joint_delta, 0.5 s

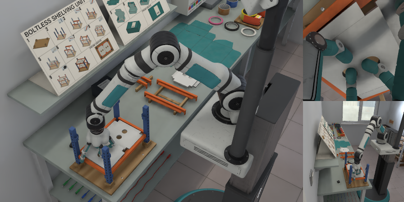R joints -39 45 99 -7 36 -136, 498 332 106, 5 -6 -100, -100 -1 -5, 21, tips 0 -16 129, 89 -29 145, 14 14 132, -15 14 132, -89 -29 145. Torso joints 824. Base. Camera -273 1051 1417, 41 -59 -70, -82 -57 1

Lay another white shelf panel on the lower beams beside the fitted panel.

R487495528433449569485i500500500m495499498r506499497l500500500 B500500500
